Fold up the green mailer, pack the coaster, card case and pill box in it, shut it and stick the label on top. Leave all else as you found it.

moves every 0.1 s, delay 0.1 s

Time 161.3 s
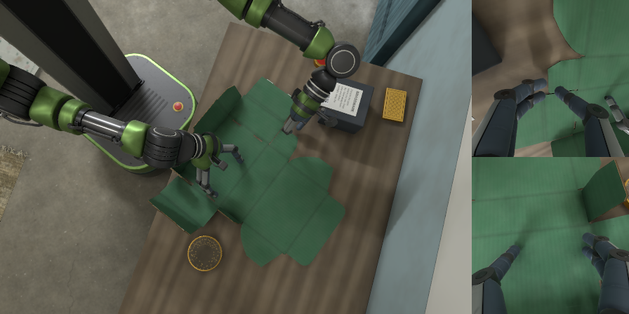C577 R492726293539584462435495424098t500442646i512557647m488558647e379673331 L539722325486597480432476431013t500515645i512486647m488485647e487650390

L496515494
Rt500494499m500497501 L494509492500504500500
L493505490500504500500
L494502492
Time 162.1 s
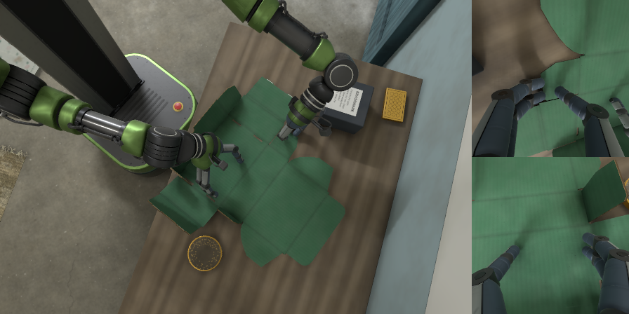C577 R492726293538584461435495424099t500442645i512557647m488558647e379673331 L537727323485597482427477436014t500515645i512482647m488486646e491644386

Li500505499
Rm500496501
Rt500493500 Li500506499
Li500507499
L499501498
L499500499i500508499
Rt500496499m500497501 L499500499499502501500i500509499
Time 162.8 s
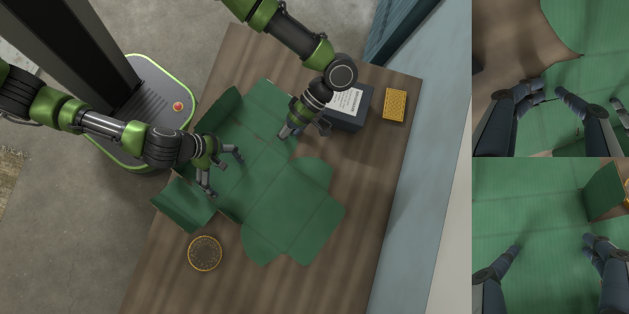C577 R492726293539584462435495424099t500441646i512557647m488558646e379673330 L537727322485597482427477436015t500515645i512482647m488486646e491644386

Rt500503500i500497500m500495501 L499499499497502501500
Rt500508501i500494501m500492501 L499498499496503502500i500510498
Rt500511501i500492501m500490501 L499497500494504502500i500510497
Rt500508501i500495500m500492501 L498497501490504499500
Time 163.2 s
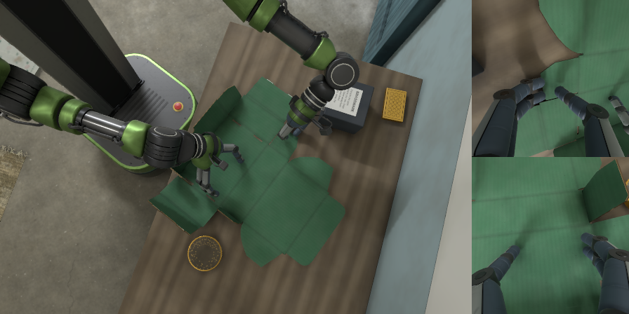C577 R493726293539584462435495424097t500443646i512554647m488559646e379673331 L537726323484597480426474438014t500515645i512483648m488486646e491644386

Rt500505501i500499500m500493502 L497497502485504496500i500511496
Rt500503500i500503499m500494501 L496497503481504493500
Rt500501500i500504499 L496497503479505492500i500511495
Ri500504499m500495501 L496497503479505491500i500512495
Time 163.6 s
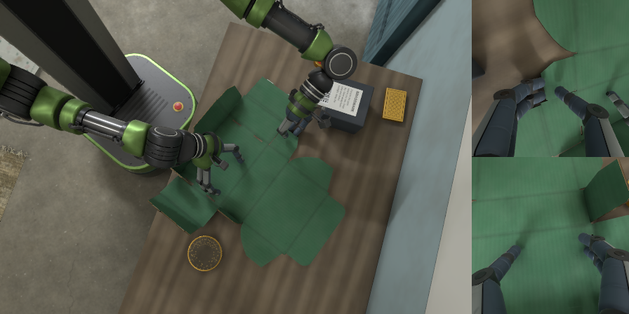C577 R493727293539584462435495424096t500444645i512552647m488560646e379673331 L537725324487593466422469445014t500515645i512484648m488486646e488649391

Rt500500501i500503500 L496498502480504491500
Rm500496501 L495498501482500492500
Rt500500501 L495498499485495494500
Ri500501500 L494498498488489497500
